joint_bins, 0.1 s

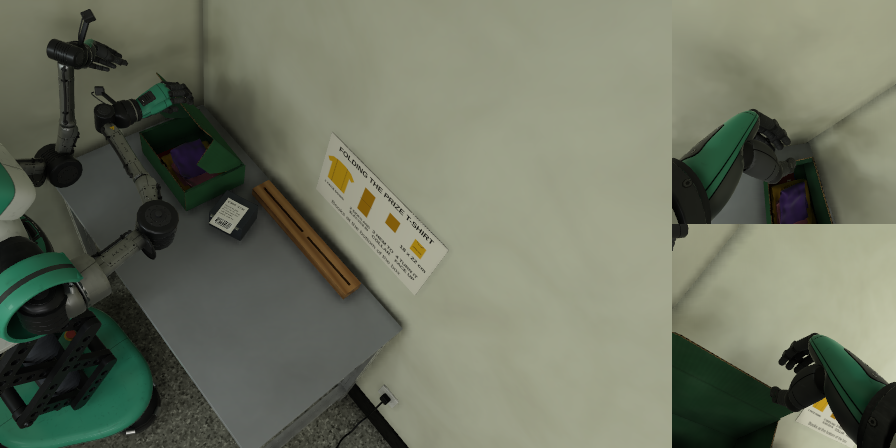R joints 87 -2 -83 81 -3 -90 83, 606 126 392, 75 -9 -66, 65 -7 75, 36, tips 15 22 124, 21 72 125, 4 73 125, -12 74 122, -28 75 109. L joints 53 -2 6 116 -30 -115 80, 544 311 433, 75 -22 -62, -6 -96 27, 20, tips 15 -29 124, 21 -64 125, 4 -65 125, -12 -65 121, -28 -68 110. Torso joints 313. Base. Camera -18 -817 1534, 50 27 -82, 70 -69 19

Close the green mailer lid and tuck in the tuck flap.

125 128 126 125 125 131 130 90 128 130 128 128 128 128 128 128 128 128 128 128 128 128 128 128 128 128 128 128 128 128 54 128 128 128 128 128 128 128 128 128 128 128 128 128 128 128 128 128 128 128
